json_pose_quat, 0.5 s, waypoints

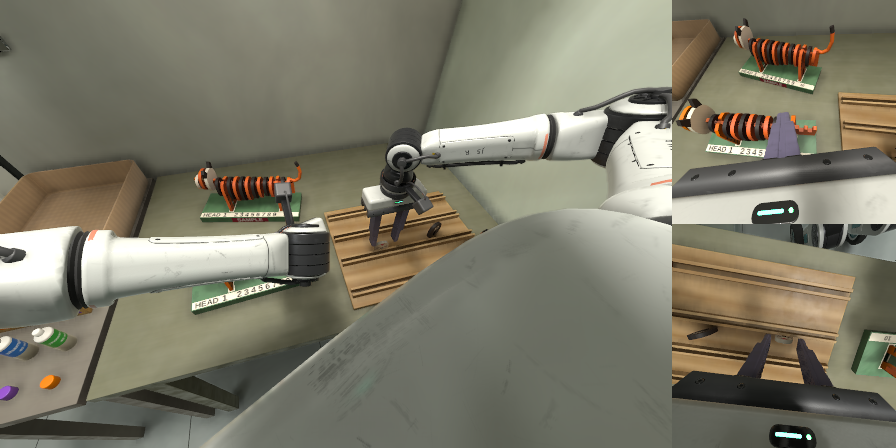R 368 -388 72, 0 0 -100, 39 92 0, 48. L 482 -157 140, 71 -11 -70, -15 -99 0, 0. Base. Head -38 49. Camera 130 -47 588, 52 -40 -76, -61 -79 0
{"right": {"position": [0.368, -0.388, 0.072], "rotation": [0.001, 0.199, 0.980, -0.001], "gripper": 0.048}, "left": {"position": [0.482, -0.157, 0.140], "rotation": [0.028, 0.918, -0.071, 0.388], "gripper": 0.000}, "base": [0.000, 0.000, 0.000], "head": [-0.661, 0.861]}

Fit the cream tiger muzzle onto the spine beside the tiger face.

{"right": {"position": [0.369, -0.388, 0.045]}, "left": {"position": [0.482, -0.155, 0.135], "rotation": [0.026, 0.921, -0.071, 0.382]}}
